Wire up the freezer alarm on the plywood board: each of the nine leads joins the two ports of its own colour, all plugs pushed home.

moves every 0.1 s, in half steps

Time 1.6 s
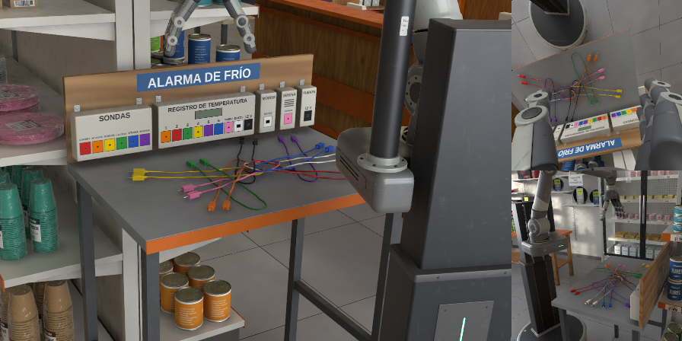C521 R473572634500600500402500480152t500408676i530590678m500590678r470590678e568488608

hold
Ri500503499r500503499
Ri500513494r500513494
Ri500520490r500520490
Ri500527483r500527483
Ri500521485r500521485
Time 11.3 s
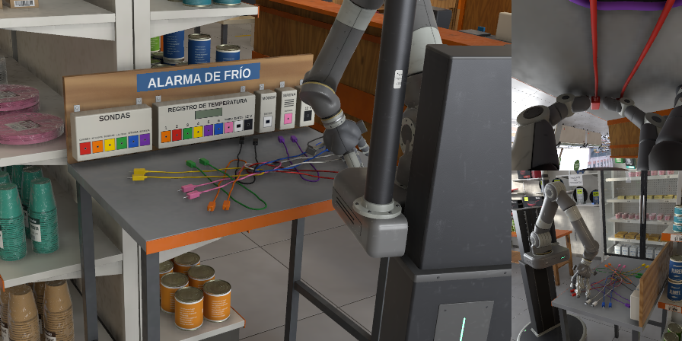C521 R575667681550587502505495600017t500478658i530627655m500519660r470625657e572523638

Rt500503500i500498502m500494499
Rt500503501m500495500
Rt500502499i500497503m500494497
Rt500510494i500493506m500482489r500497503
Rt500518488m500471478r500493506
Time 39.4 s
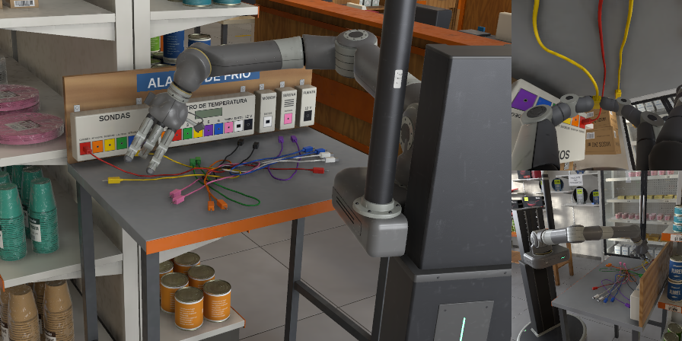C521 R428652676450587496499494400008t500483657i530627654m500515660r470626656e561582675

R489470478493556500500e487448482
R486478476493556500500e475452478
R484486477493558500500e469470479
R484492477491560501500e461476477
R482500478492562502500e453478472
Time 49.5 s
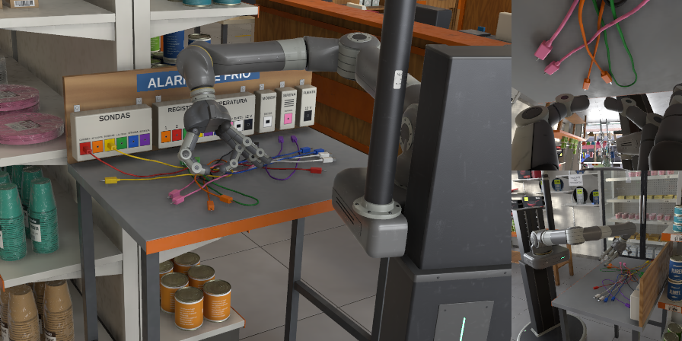C521 R478651638519587454595496531022t500476658i530624657m500522660r470625657e562584676

R491552454500548500500e544574523
R492550458501544502500e538568517
R495542468499530503500
R497538483498516501500
R500532496
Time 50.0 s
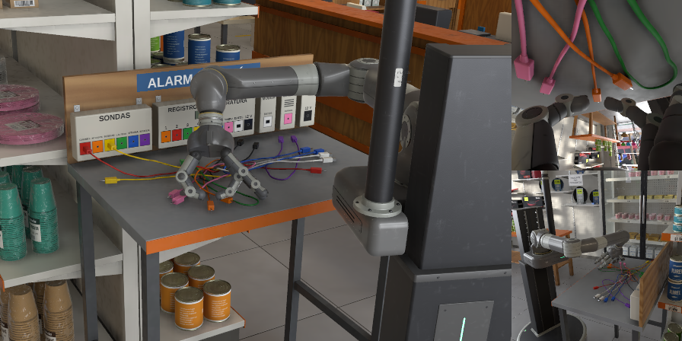C521 R476664629504586450600496502022t500476658i530624657m500522660r470625657e570600680

R502526499500502500500
R503518501
R501510502i500500499
hold
Ri500498502
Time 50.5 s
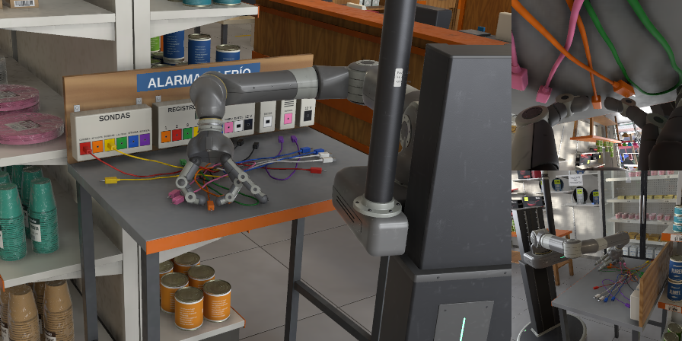C521 R476667629505587450600495501022t500477657i530627654m500522660r470625657e570601680

Ri500498502
hold
Rt500503501i500497503m500496500
Rt500504501m500495500
Rm500495500
Rt500504500m500495500
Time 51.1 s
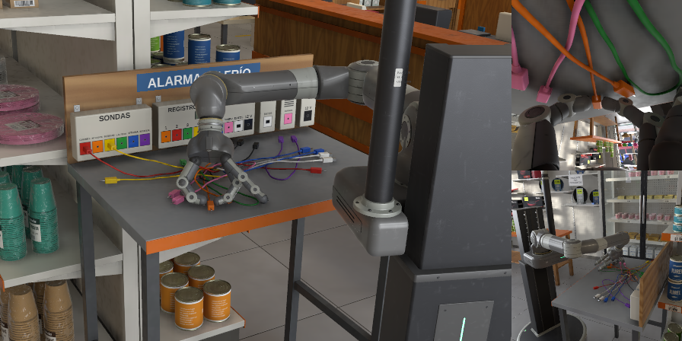C521 R476667629505587450600495501014t500480658i530627654m500517660r470625657e570601680

Rm500495500
Rt500502499m500494497r500499501
Rt500510494i500493506m500481488r500496503
Rt500518488m500471478r500493506
Rt500520487i500493506m500469476r500493506
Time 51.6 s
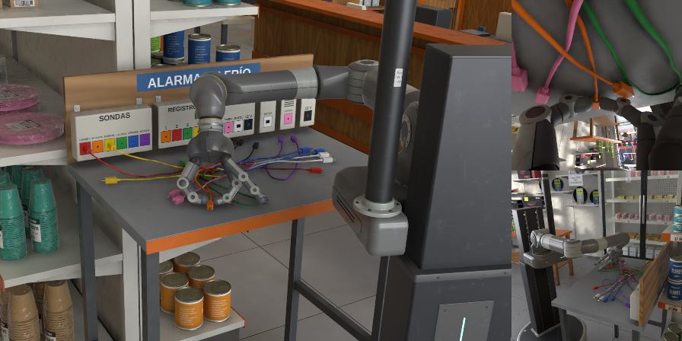C521 R476667629505587450600494501009t500482656i530626655m500514659r470620661e570601679

Rt500521488i500493506m500467476r500492506
Rt500521488i500493506r500492506
Rr500492506
Ri500493506r500492505
Ri500500501m500466474r500508494
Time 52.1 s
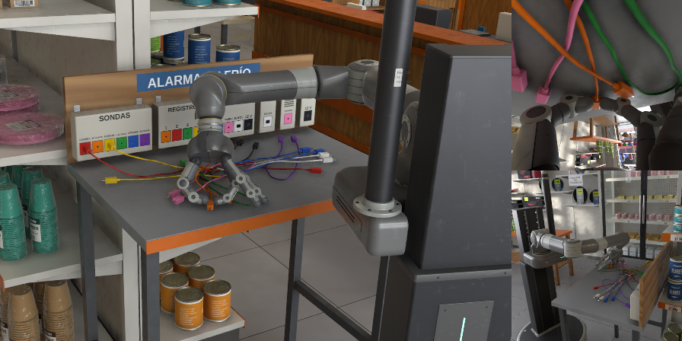C521 R476667629506587450600494501008t500483656i530626656m500514660r470608670e570601679

Rr500513490
Rr500515488
Rr500509492
Ri500497503
Ri500496503
Ri500495504
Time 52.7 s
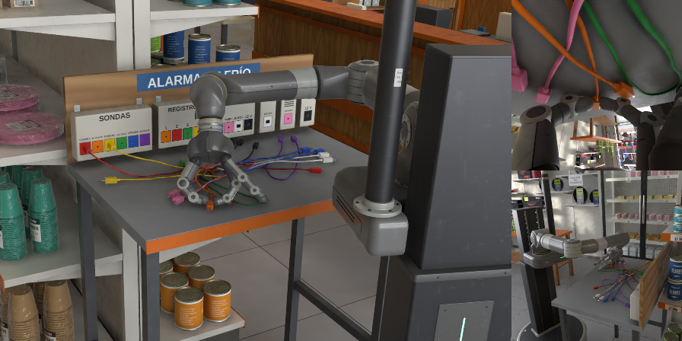C521 R476667629505587450600495501008t500483656i530627655m500514660r470624658e570601680

hold
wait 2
R500498500
R499488503
R499470505500496504500
R496454509499490503500i500502499e489476497
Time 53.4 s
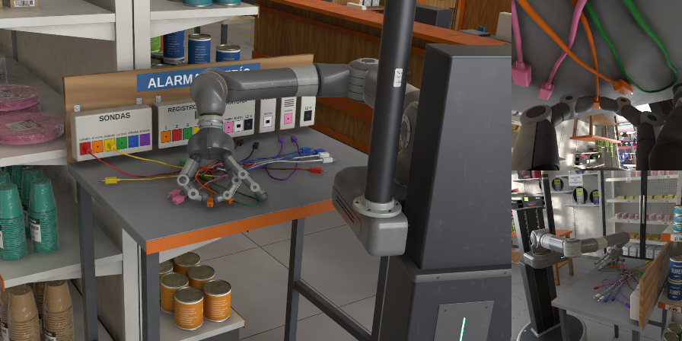C521 R476664630505587450600496502008t500483656i530623658m500514660r470624658e570599680

R488442514500476500500e461458489
R476440519500460500500e437436477
R469446518500448500500e413428463
R465454516500440500500e401434452
R463462515502436499500e400438441
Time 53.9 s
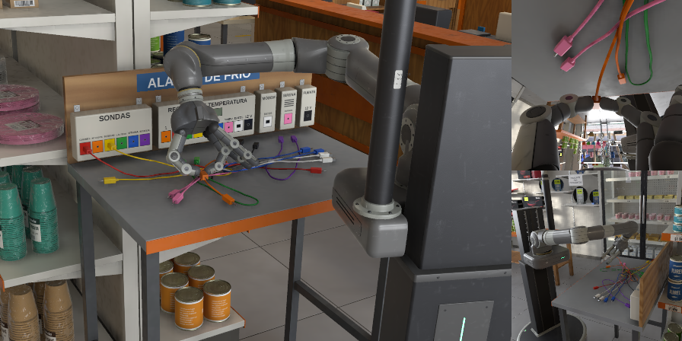C521 R470649635523587456591497541008t500483656i530626655m500514660r470624658e552583672

R463470515502436499500e405446433
R463474515503436501500
R464480517503436501500
R463486515502436499500
R461492516502434499500
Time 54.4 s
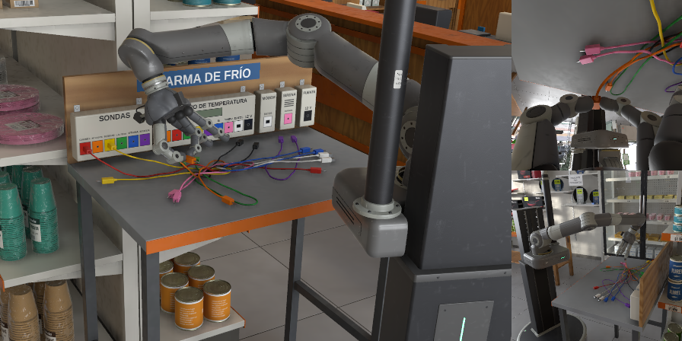C521 R460642640544587477550497586008t500483657i530626655m500514660r470624658e527571651

R460496519503428501500
R458498520504424502500e444496433
R456500519503420501500
R455502522503418501500
R453500523503418501500
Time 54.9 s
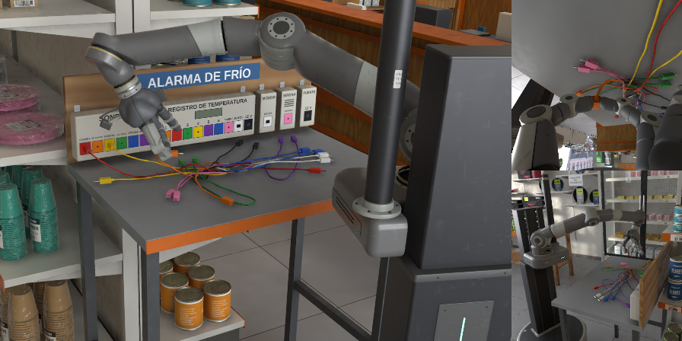C521 R448641646547587513480497598008t500483657i530626655m500514660r470624658e513568633

R453500523501418502500
R453502523502418503500e507486503
R454502520502416503500e517482518
R455502522501416502500e525480522
R452504521501418502500e532482530
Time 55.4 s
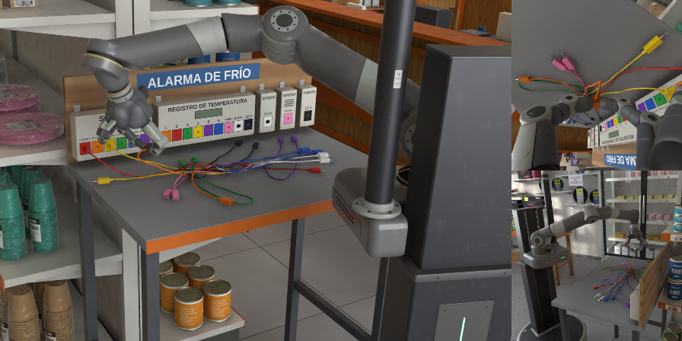C521 R434641652523588542416497554008t500483657i530626655m500514660r470624658e515564632

R452510521499418503500e535486540
R455512522499418503500e540492548
R457516521499418503500e543500553
R455520522498420501500e542508554
R458524523497426502500e536518553
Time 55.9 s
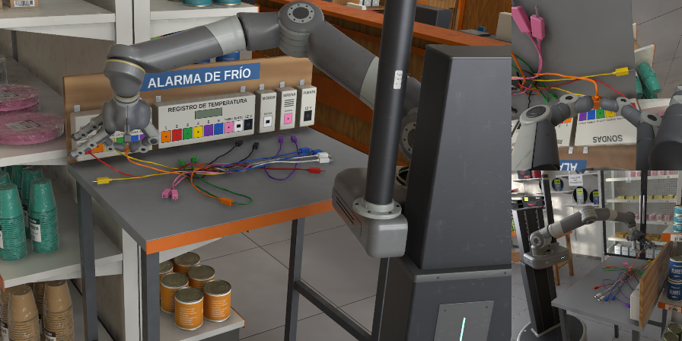C521 R420645658487588546402497478008t500483657i530626656m500514660r470624658e524563644

R462528522498436504500e531526549
R470532520499454503500e521532536
R480532517499472503500
R488526512498488501500
R496518509
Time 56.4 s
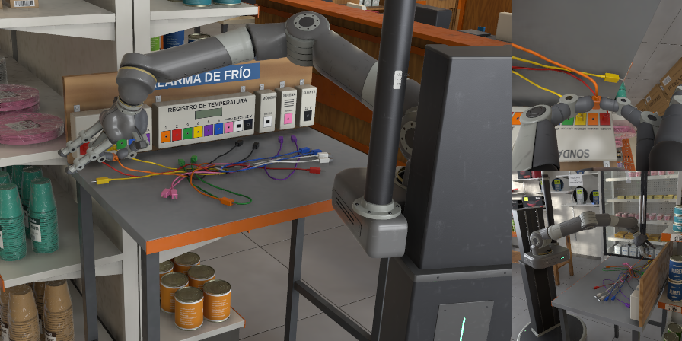C521 R413653663471588536418496444008t500483657i530626656m500514660r470624658e528570652

R498508504
R498502501501500502500
hold
hold
R489500521
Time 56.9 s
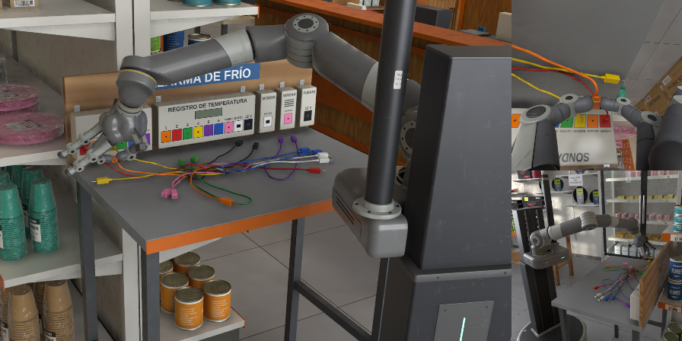C521 R412654663470588537418495444008t500483657i530626656m500514660r470624658e528571652

R478500541501502502500
R470502551504502502500
R466502553
R471500545504500502500
R479500536e485522495
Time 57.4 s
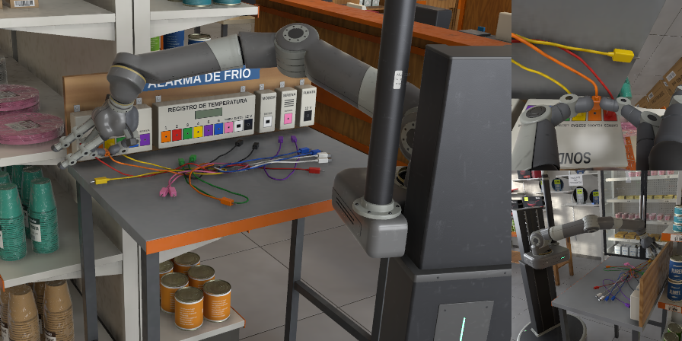C521 R404654676470587539417496444008t500483657i530626656m500514660r470624658e523577649

R487498524e489518497
R490500518e493514497
R492500514500500504500
R492498514499500505500
R493500516497500507500
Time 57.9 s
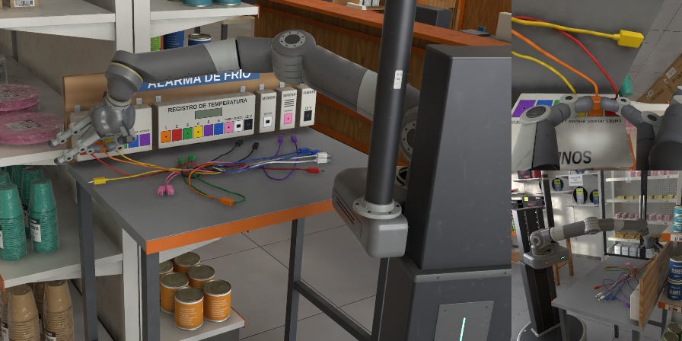C521 R401654680468586539417494444008t500483656i530626656m500514660r470624658e521580649

R493502516
R495504515499500503500
hold
hold
hold
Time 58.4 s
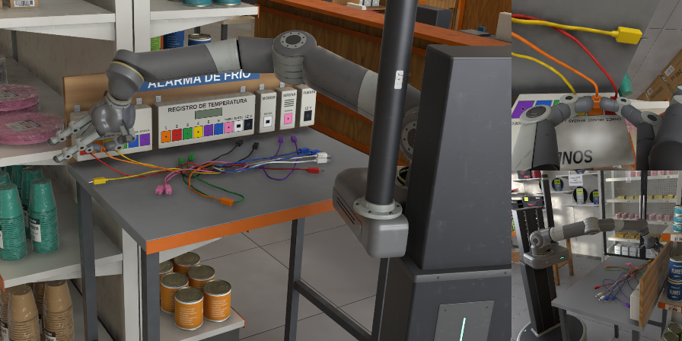C521 R401654681466586538417492445008t500483656i530626656m500514660r470624658e522581649

hold
hold
hold
hold
hold
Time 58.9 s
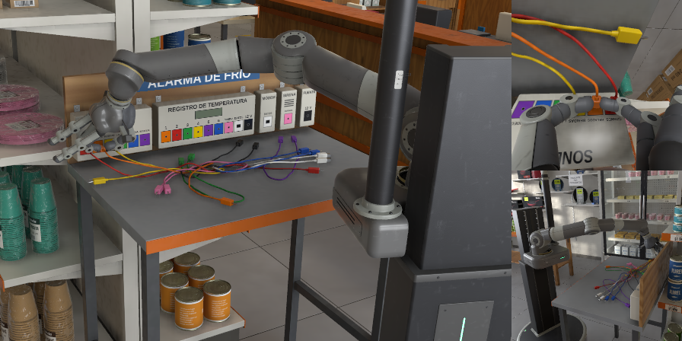C521 R401654681467586538417492445008t500483656i530626656m500514660r470624658e522581649

R495504512498498501500t500516491m500473482
Rt500505497m500489495r500501499
R499506510t500499500m500500501r500501500
R500506507t500498500m500502500
R502506503502498499500t500496500m500502499
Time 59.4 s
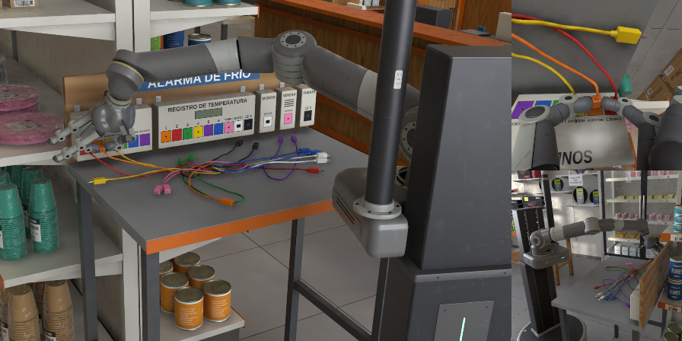C521 R401654681466586538417492445012t500482655i530626656m500517661r470624658e522581649

R504506500504500495500m500501499
R508506493503500493500t500496501m500501499r500500501
R509506488503502493500t500496502
R509506488505502492500
R505504488503502493500t500498502m500501500r500501500
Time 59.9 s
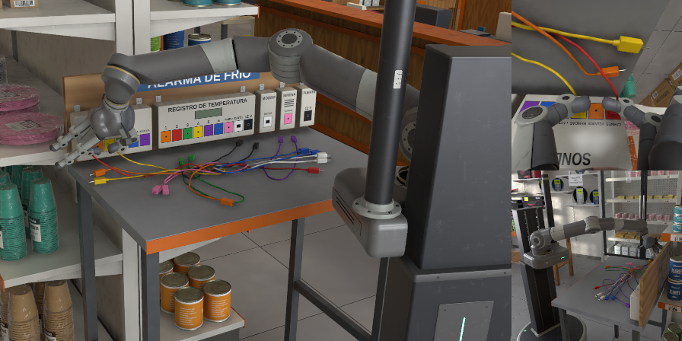C521 R403655679472586542416499446017t500478656i530626656m500518659r470622660e520579647

R503502493t500498502i500499501
Rt500499502m500502501r500502498
Rt500499502
Rm500502501r500501499
hold
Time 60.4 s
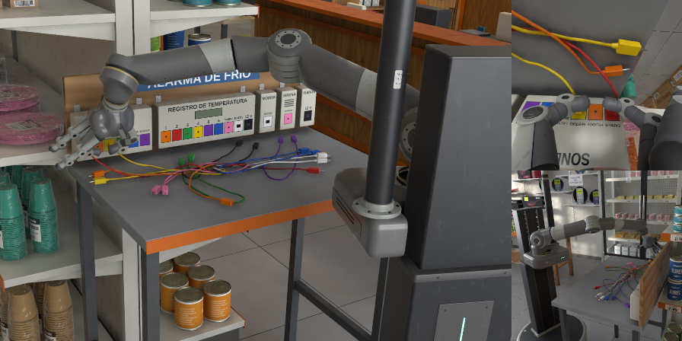C521 R403655678473587542415500447019t500477658i530625656m500519660r470624657e519579646

Rt500504500m500496500
Rt500506500m500495500
Rm500495500
Rt500505500
Rt500503498i500498502m500493497r500498502
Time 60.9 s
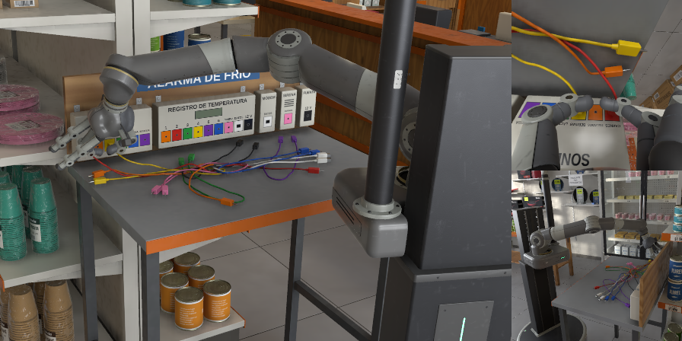C521 R403655678473587542415500447008t500483659i530625656m500514660r470624657e519579646

Rt500502499i500499500m500499500r500501500
Rt500503497i500498501m500494497r500498502
Rt500501500i500502498m500502501r500501499
Rt500500501
R498500504i500505496
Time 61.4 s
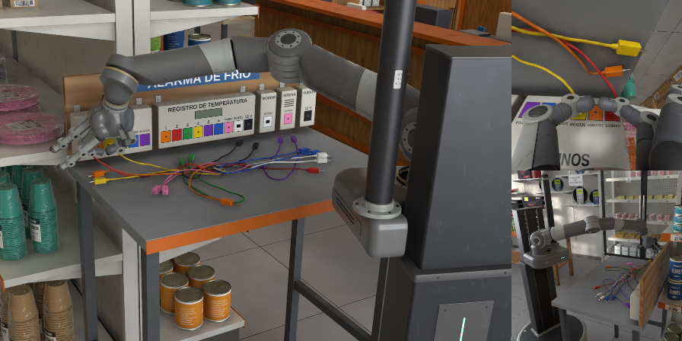C521 R403655678473587542415500447005t500484658i530622659m500512659r470622659e519579646

R493498509i500504496
R492496514i500502498
R491494517m500501501
R491496517
R490498515
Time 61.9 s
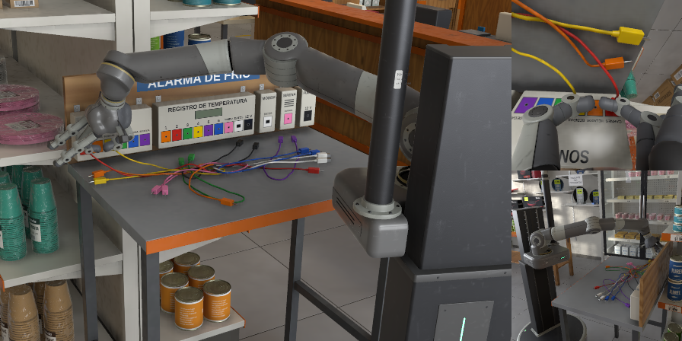C521 R401654681473587542415500447005t500485657i530625657m500513660r470622659e517581644

R490500518
R492504518
hold
Rt500498502
Rt500497502
Rt500496503
Rt500492503m500505500
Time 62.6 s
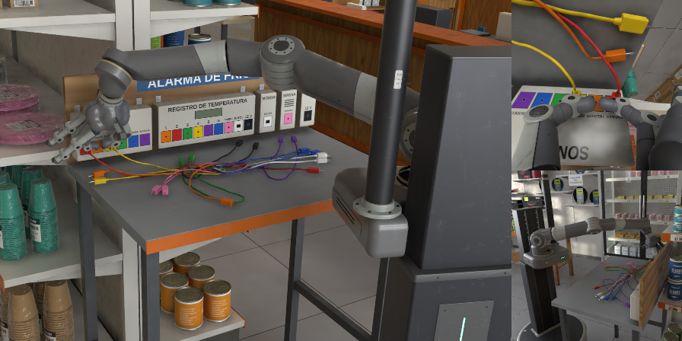C521 R399653683473587542415500447004t500486657i530625657m500513660r470622659e515582642

Rt500486503m500510500
R503508501t500484503m500511500
R504510500500500500500t500485503m500510500
R506510499t500488503m500507501
R504512495t500490503
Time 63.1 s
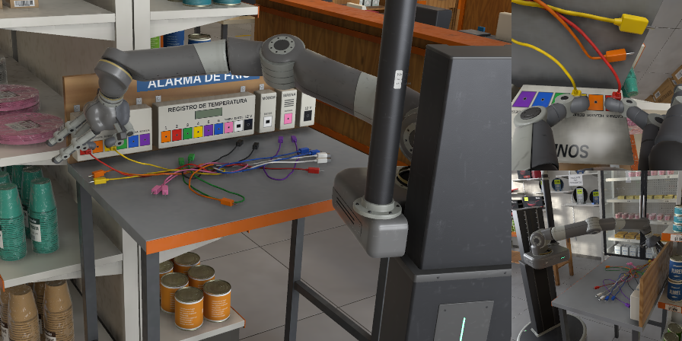C521 R399652683474586543415501447024t500476656i530625657m500523659r470623659e515582642

R506512494t500491504
R505508492
R505502492t500494505m500503502
R508492490
R512480486t500496504m500501502e515484514
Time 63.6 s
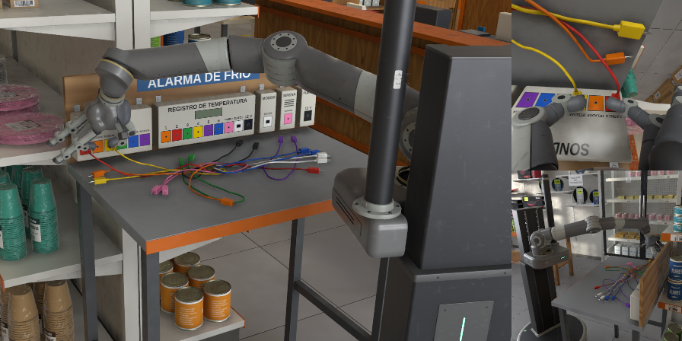C521 R401652681474587543415501447032t500470659i530625657m500526660r470623659e517580643

R517466485498500504500t500502501m500497500
R524460486496498505500t500506498m500496499
R531468498493496509500t500507497
R530486512491496512500
R524508528491496512500
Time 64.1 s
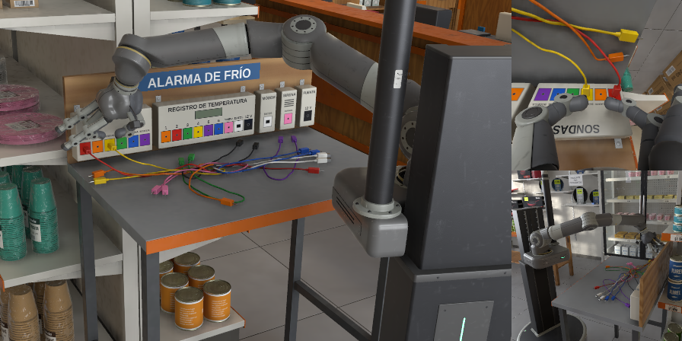C521 R407644680467586538417492445024t500475658i530625657m500522660r470623659e528572652

R515526533492496510500
R503536528494498506500
R496534521
R493528511
R493520509e495524503
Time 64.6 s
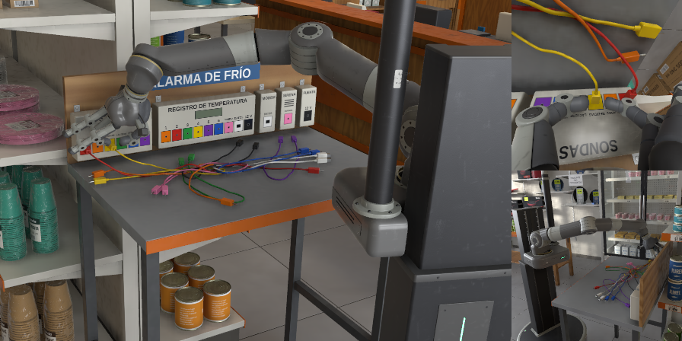C521 R408652687462586534418486444023t500476658i530625657m500522660r470623659e532577658

R496516509e498522504
R498512508501500502500e497510502
R497508502
hold
R501502502
